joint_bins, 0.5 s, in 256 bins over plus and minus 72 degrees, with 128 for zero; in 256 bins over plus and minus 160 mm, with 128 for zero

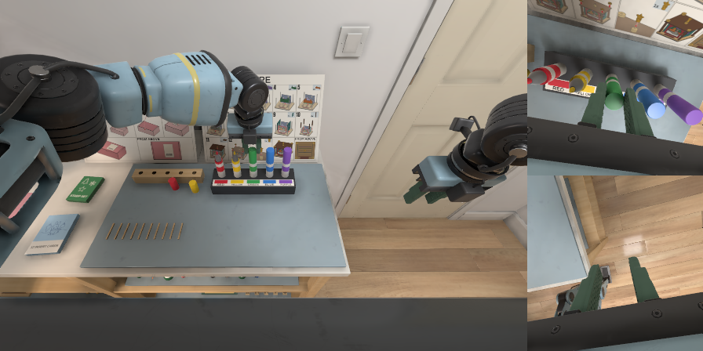R joints 95 73 -77 128 -99 88 -126, 394 -332 1016, 17 0 -99, 0 -100 0, 36. L joints 112 5 -114 61 99 -67 55, 604 33 960, 18 -1 -98, 0 -100 1, 23. Torso joints 480. Base. Head 0 50. Camera 135 0 1397, 64 0 -77, 0 -100 0

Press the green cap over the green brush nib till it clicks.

128 129 128 129 128 128 128 84 132 130 130 133 128 125 130 0 128 128 128 128 128 128
